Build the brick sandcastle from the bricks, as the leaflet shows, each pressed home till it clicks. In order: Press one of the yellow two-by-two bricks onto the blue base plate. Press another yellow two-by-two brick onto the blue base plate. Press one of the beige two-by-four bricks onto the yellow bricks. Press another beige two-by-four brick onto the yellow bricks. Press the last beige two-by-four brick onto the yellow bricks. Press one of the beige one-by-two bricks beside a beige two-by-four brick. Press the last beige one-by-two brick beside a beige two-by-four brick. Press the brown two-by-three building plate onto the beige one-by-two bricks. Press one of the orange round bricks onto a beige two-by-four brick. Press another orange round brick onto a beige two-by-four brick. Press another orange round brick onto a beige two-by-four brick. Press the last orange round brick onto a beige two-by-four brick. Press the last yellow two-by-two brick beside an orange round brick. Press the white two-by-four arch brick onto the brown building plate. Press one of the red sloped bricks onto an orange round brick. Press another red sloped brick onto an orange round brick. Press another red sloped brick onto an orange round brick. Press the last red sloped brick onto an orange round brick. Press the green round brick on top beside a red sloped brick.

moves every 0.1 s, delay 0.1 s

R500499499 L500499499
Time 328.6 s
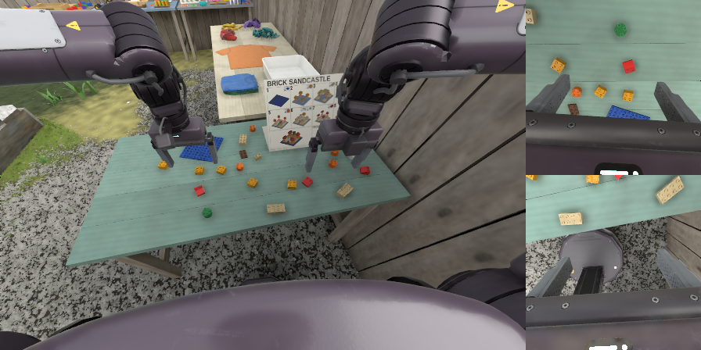C553 R542587319500600500599500511110e602506276 L450594329500600500401500489110e401510274 E494553

B501500496
B505501487
R500500499 L500500499 B511501475
B516501462
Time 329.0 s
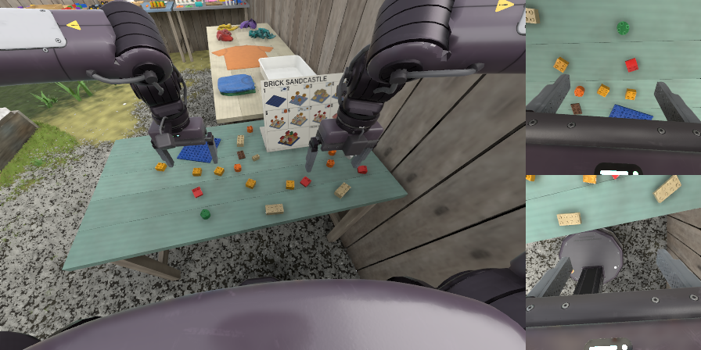C553 R542587320500600500599500511110e602506277 L450594329500600500401500489110e401511274 E494553

B521502451
B524502442
B527502435
B529502430
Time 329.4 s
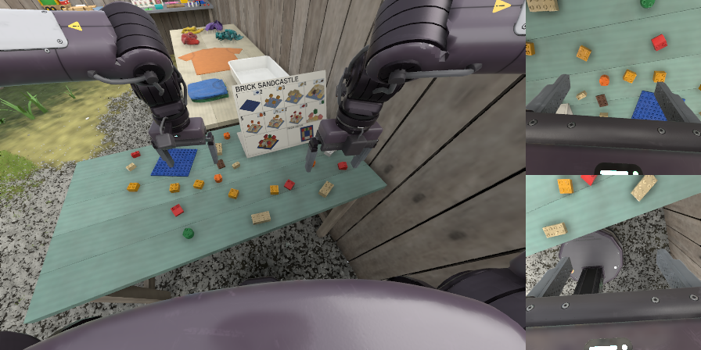C553 R542587320500600500599500511110e601506277 L451595329500600500401500488110e400511270 E494553

B531502426
B531502425
B530502427
B528501432
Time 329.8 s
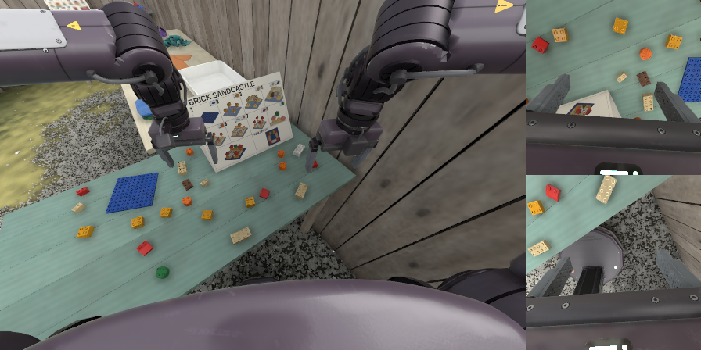C553 R542587319500600500599500511110e601506277 L450595329500600500401500489110e400510270 E494553

B525501438
B522502445
B519502454
B514501466
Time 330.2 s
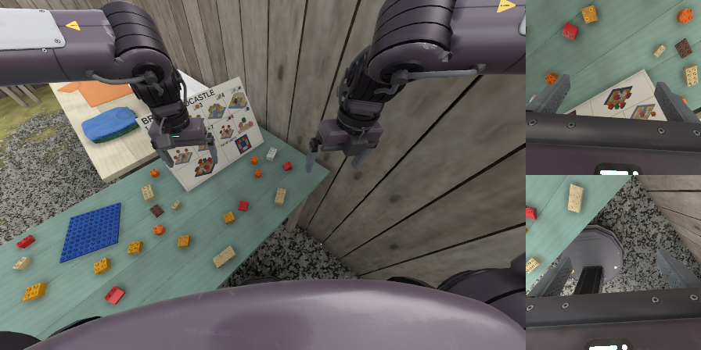C553 R542587319500600500599500511110e601506276 L450594328500600500401500489110e400510271 E494553

B509501479
B504501491
hold
hold
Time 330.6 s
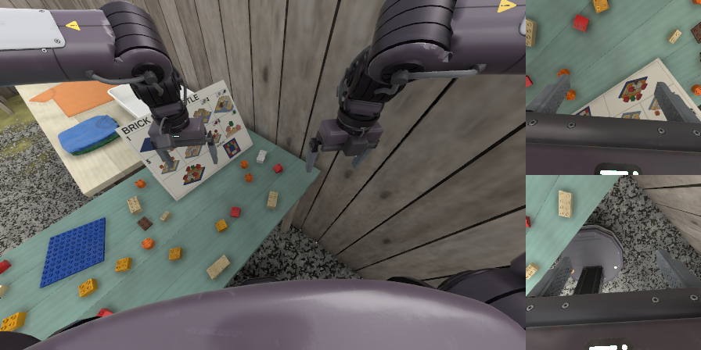C553 R542587319500600500599500511110e602506275 L450594328500600500401500489110e401510274 E494553

B500500500 E507500
E528502
E560503
E593505
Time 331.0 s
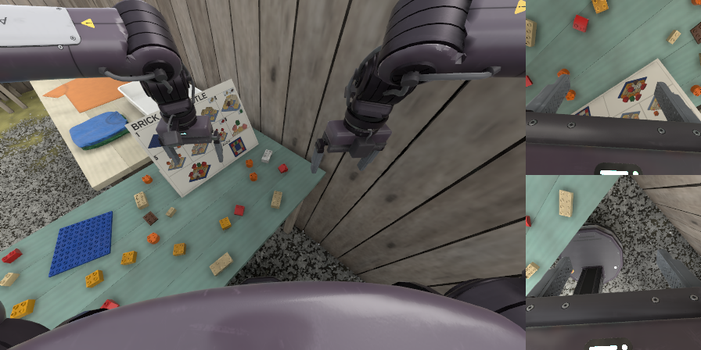C553 R548587317500600500600500505110e605506269 L457594332500600500400500495110e404510281 E497553

E616506
E623507
E613507
E587505
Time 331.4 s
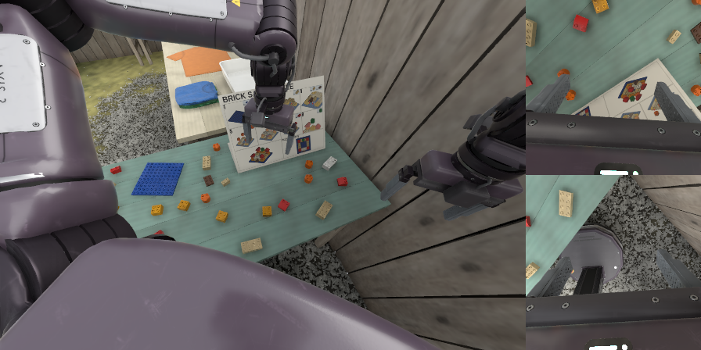C555 R582586284500600500591500458110e611505216 L509594340500600500409500542110e439510320 E525555

E552503
hold
hold
hold
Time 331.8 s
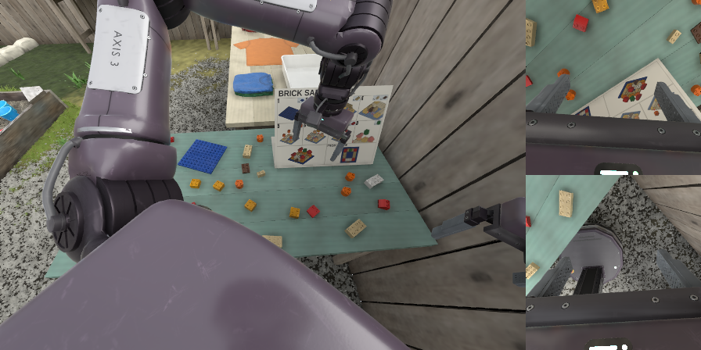C556 R593586263500600500578500438110e604505190 L535594335500600500422500562110e461510331 E539555

hold
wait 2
L489504509505498494460
L477510521512496488460
L462515532518494484460
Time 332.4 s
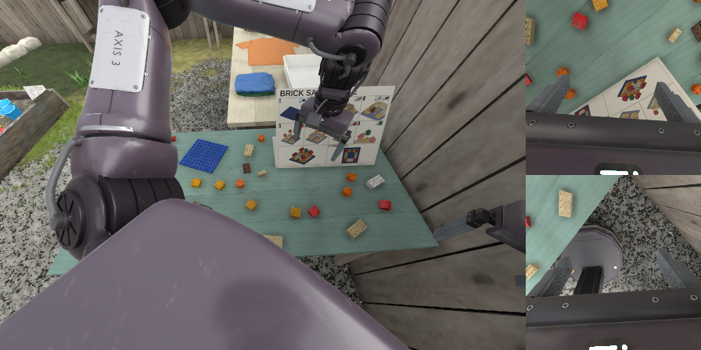C556 R593586263500600500578500437110e604505190 L533594336503600503421500562110e457511333 E539555

L452518538523492482500e423532499
L448520537524491484460e425541492
L447521532523490488460
L444524524515490495472e443558481
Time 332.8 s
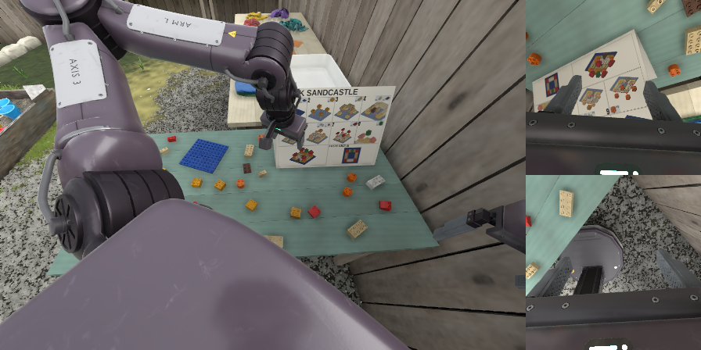C556 R593586263500600500578500437110e605505189 L515602351525590535415503553073e426525332 E539555

L440527516506489502500e453558477
L435530509495489508500
L434531502486489511500
L447525497484491509500
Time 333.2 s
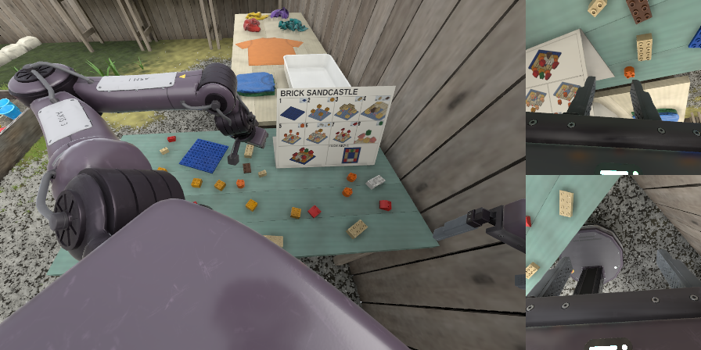C556 R593586263500600500578500437110e605505190 L489614359518586547408497539045e404549321 E539555

Re500500503 L463518494486494506500e491504490
L471514493487495504500e493497494
L471514491487495504500e494495494
L467516489487495503500e492495491
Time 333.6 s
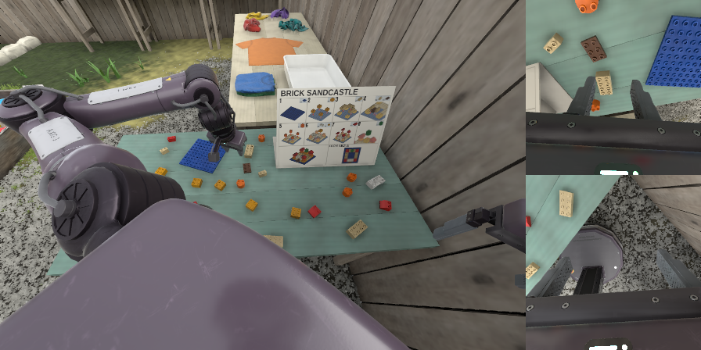C556 R593586263500600500578500437110e605505190 L470624357505596528405496530045e398554314 E539555

L455523481484493502500e486494482
Re499500501 L445529474483491501500e482489472
L444530470488491500500e482481465
L448527471494492500500e484480464
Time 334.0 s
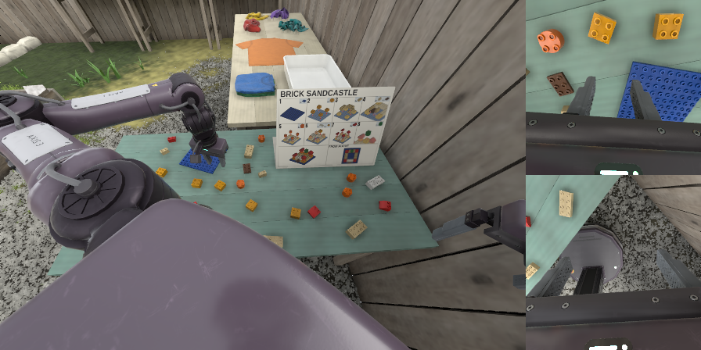C556 R593587263500600500578500437110e605505190 L451634350501600506402499521045e392551305 E539555

L460519476498494501500
L475512483499496501500
L489506492
hold
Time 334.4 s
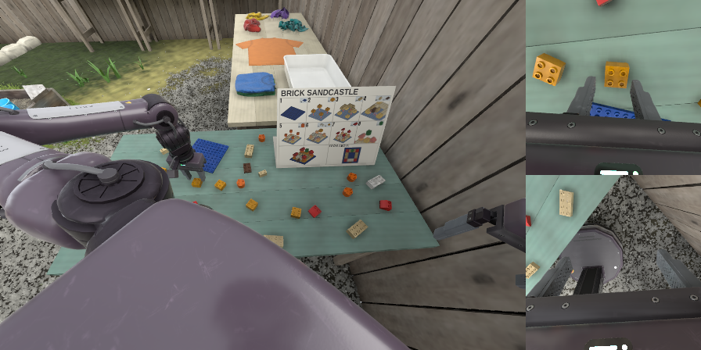C556 R593586263500600500578500437110e605505190 L434643340500600500401500511045e387544292 E539555

hold
hold
hold
hold
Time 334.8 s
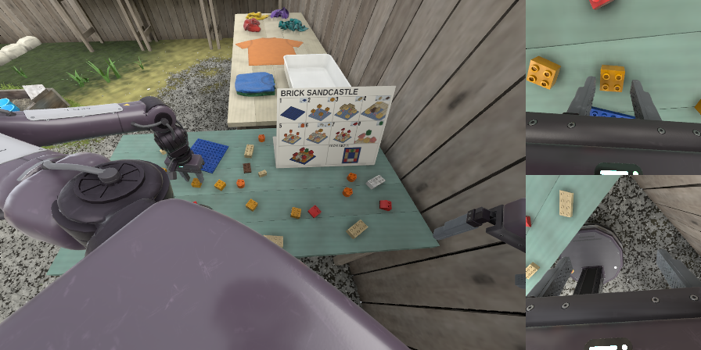C556 R593586263500600500578500437110e605505190 L433644340500600500401500511045e387544291 E539555

L501499498
hold
hold
L500506498
L500512498501501500500
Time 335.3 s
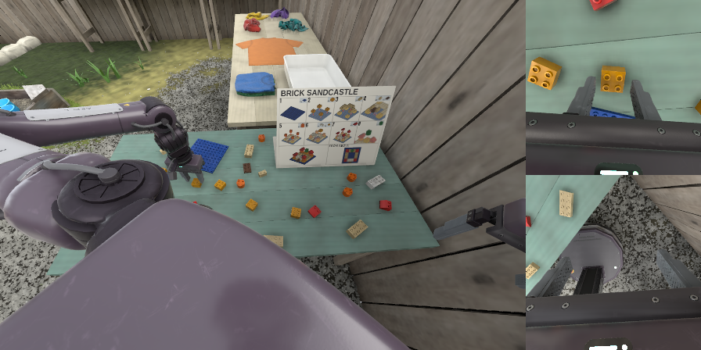C556 R593586263500600500578500437110e605505190 L433644339500600500401500511045e387544291 E539555

L501510498
L501505499
L500502499
hold
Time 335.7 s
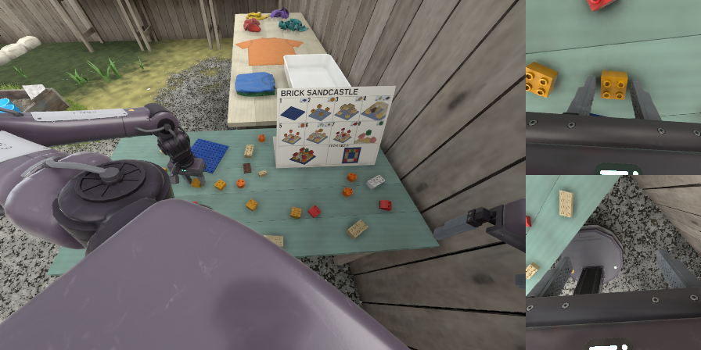C556 R593586263500600500578500437110e605505190 L434648339500600500401500512045e387544293 E539555

hold
hold
L500499499500500500460
L500499499500500500460
L500499499500500500460
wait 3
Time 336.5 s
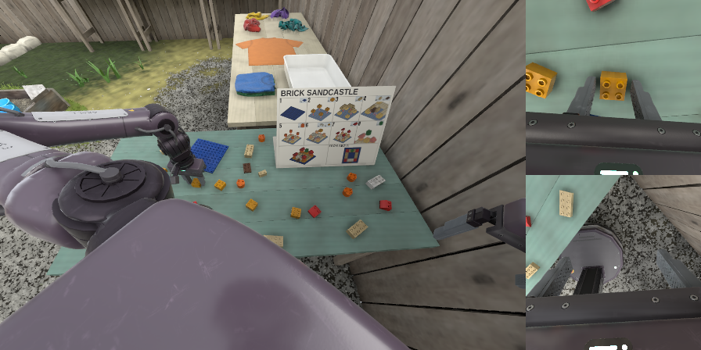C556 R593586263500600500578500437110e605505190 L433648339500600500401500512045e387544293 E539555

L500499499500500500461
hold
L500496499
L500492499
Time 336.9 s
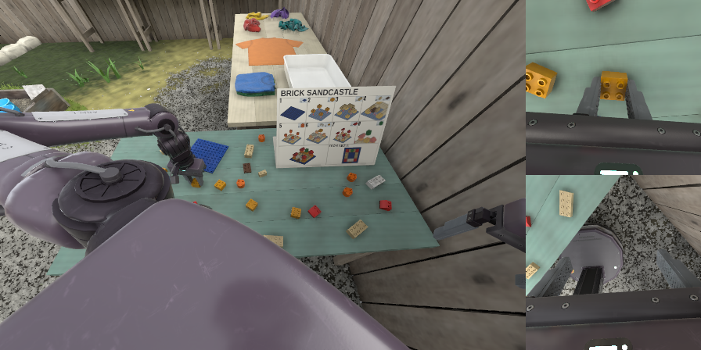C556 R593586263500600500578500437110e605505190 L433648339500600500401500512030e387544293 E539555

L502489505500501500500
L506486515500504500500
L511487528500508500500
L515492541500511500500
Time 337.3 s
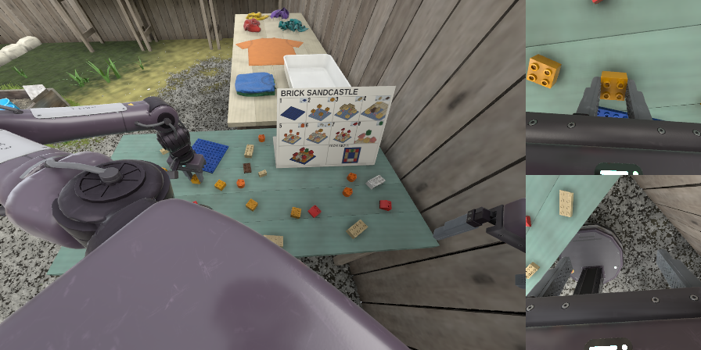C556 R593586263500600500578500437110e605505190 L435644343500600500401500515030e388544295 E539555

L515499542500511500500
L512505534501509500500
L507506520501505500500
L502502507
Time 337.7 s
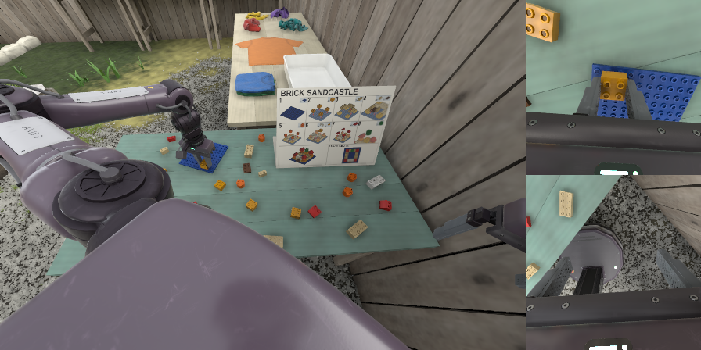C556 R593586263500600500578500437110e605505189 L440643359500600500405500530030e394548308 E539555

L500499500
hold
hold
L500501499
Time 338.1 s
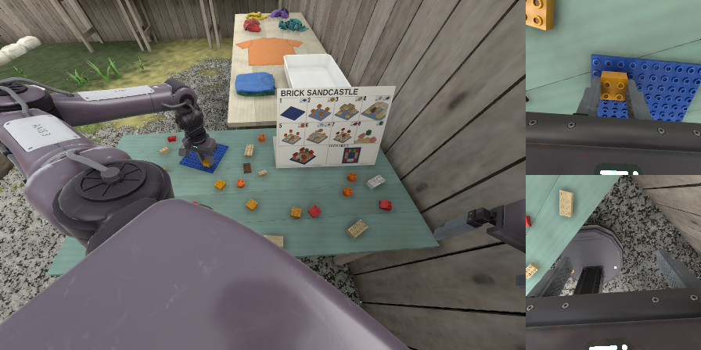C556 R593586263500600500578500437110e605505190 L441644362500600500405500531030e395549310 E539555

L500503498500501500500
L500503498
L500504499
L500505499
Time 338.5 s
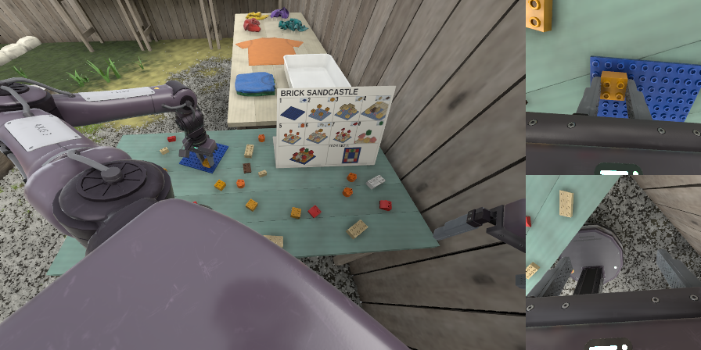C556 R593586263500600500578500437110e605505190 L441645361500600500405500532030e396549310 E539555

L500505499
L500507499
L500507499
L500503499
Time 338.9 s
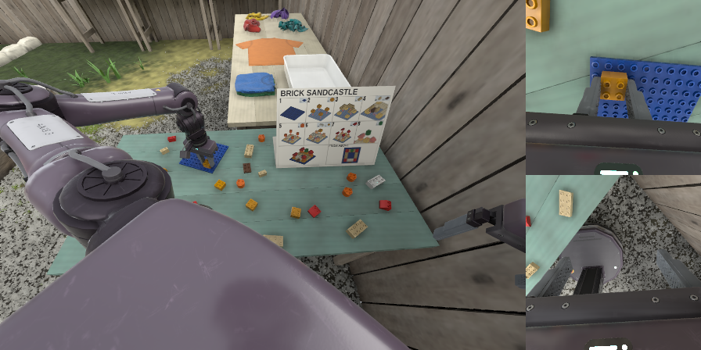C556 R593586263500600500578500437110e605505190 L441647362500600500405500532030e396549311 E539555

L500500499
L500499499
hold
hold
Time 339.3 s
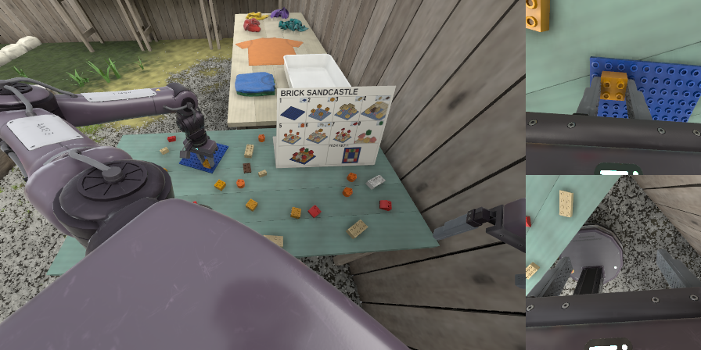C556 R593586263500600500578500437110e605505190 L441646362500600500405500532030e396549311 E539555

hold
L500499498500500500515
hold
hold
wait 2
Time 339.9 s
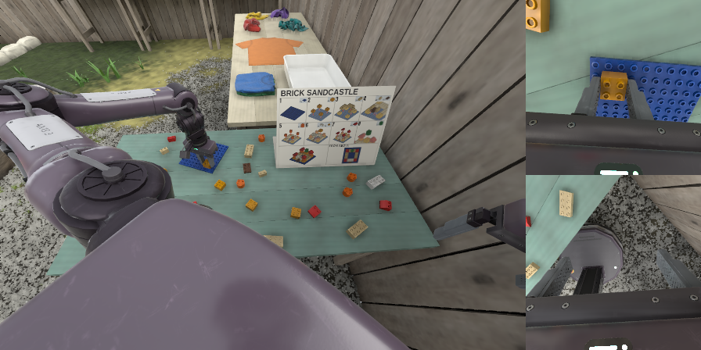C556 R593586263500600500578500437110e605505190 L441646361500600500405500532040e396549311 E539555

hold
L501492499
L501481499
L494477498
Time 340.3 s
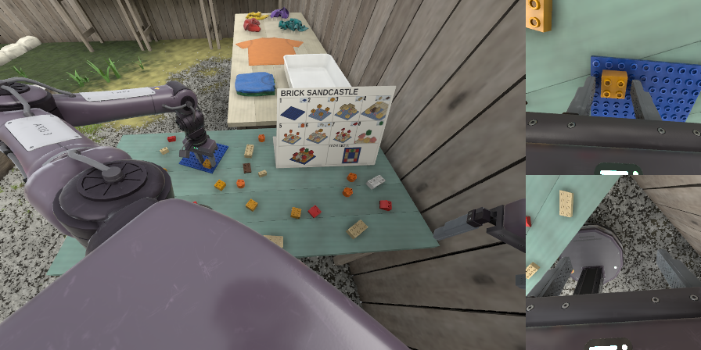C556 R593586263500600500578500437110e605505190 L441644361500600500405500532045e396549310 E539555

L482483496e491500487
L469491493e489495480
L456496490500499500500e488484475
L448498488e489480473
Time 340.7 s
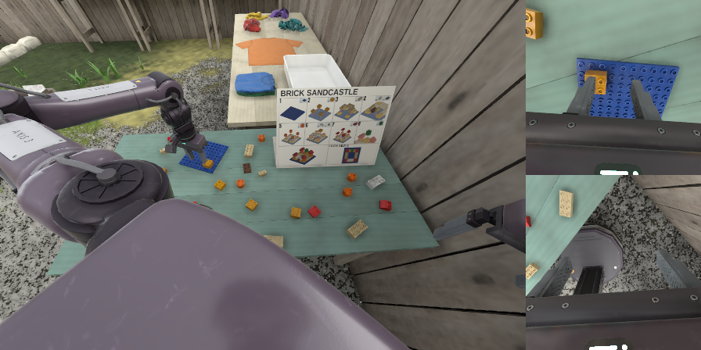C556 R593586263500600500578500437110e605505190 L431638360500600500405500532045e392547304 E539555

L447499489500499500500e491482474
L448501489e493488477
L447502489
L453505490500499500500
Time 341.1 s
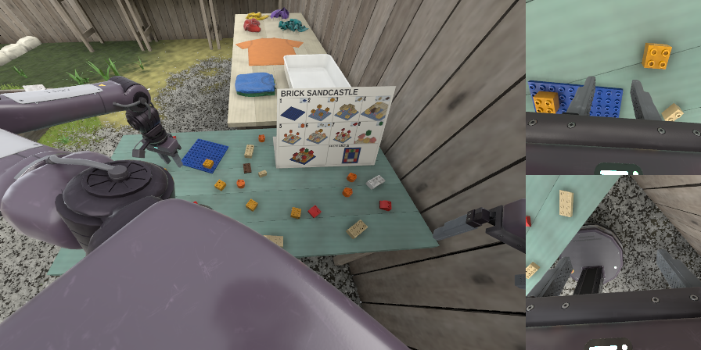C556 R593586263500600500578500437110e605505190 L408639355500600500405500530045e388540292 E539555

L464508492
L478507495
L491503497
hold
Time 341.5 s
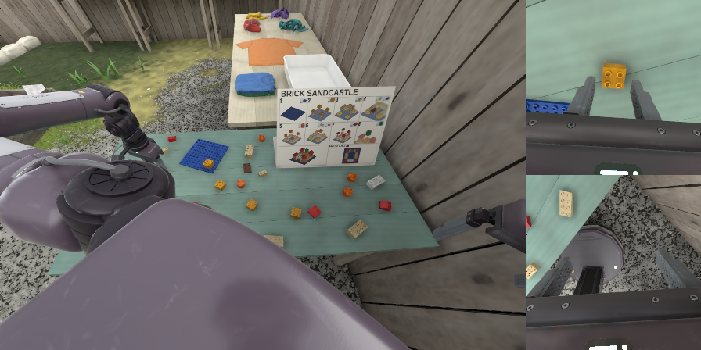C556 R593586263500600500578500437110e605505190 L394642352501600500404501530045e387537288 E539555

hold
hold
L500506498
L500513498
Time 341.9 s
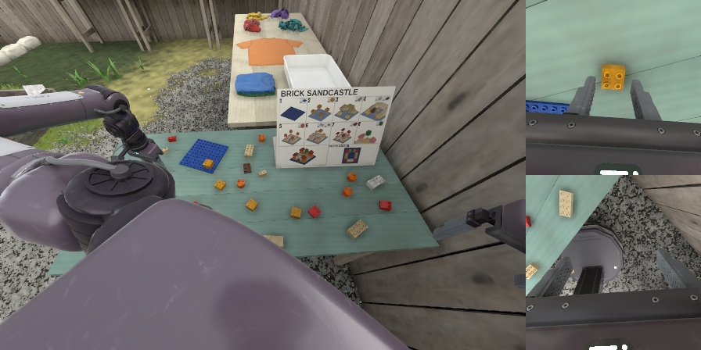C556 R593586263500600500578500437110e605505190 L394642352500600500404500529045e387537287 E539555

L501514499
L501511499
L500506499
L500501499
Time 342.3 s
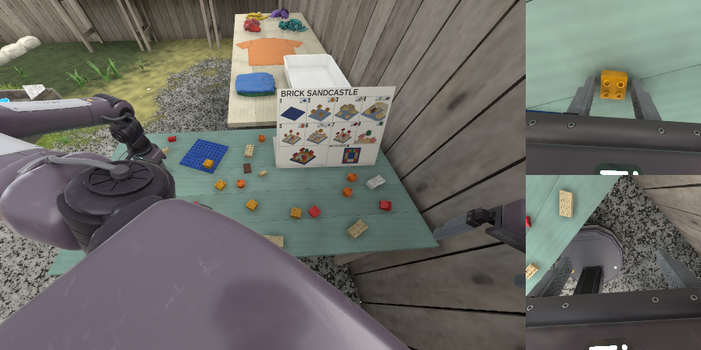C556 R593586263500600500578500437110e605505190 L394648352500600499404501530045e387539289 E539555

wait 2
L500499499500500500460
L500499499500500500460
L500499499501500500460
hold
L500499499500500500465
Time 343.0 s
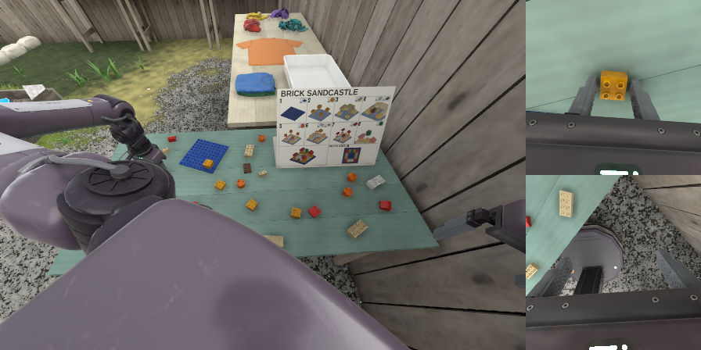C556 R593586263500600500578500437110e605505190 L394648352500600500404500530035e387539290 E539555

hold
L500498499
L500494499
L502490500
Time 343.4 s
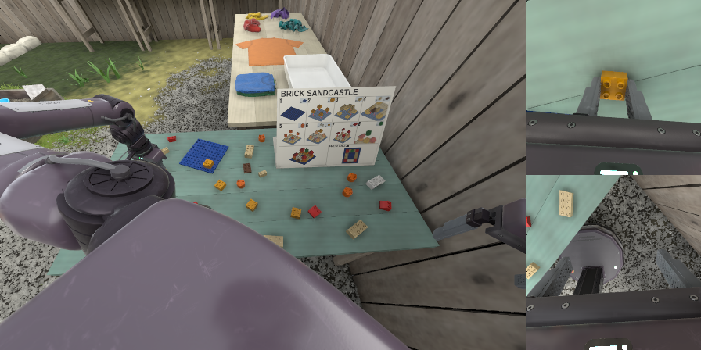C556 R593586263500600500578500437110e605505190 L394648352500600500404500530030e387539290 E539555

L512487507
L525486515
L539489526500501500500
L548495533500502500500
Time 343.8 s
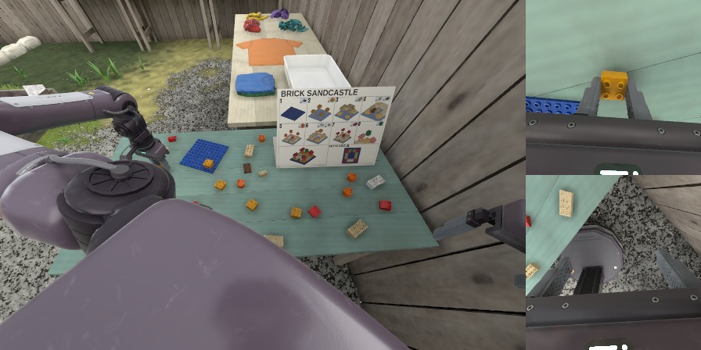C556 R593586263500600500578500437110e605505190 L400643356500600500404500530030e388539292 E539555

L543502530
L531506521
L516504510
hold
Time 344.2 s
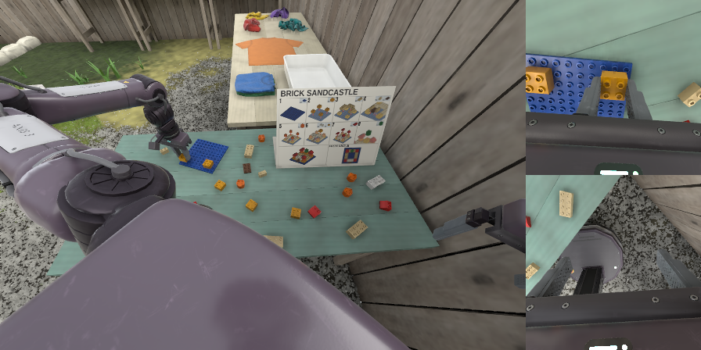C556 R593586263500600500578500437110e605505189 L417644368500600499405500531030e393545305 E539555

L500499498
hold
hold
L500501499
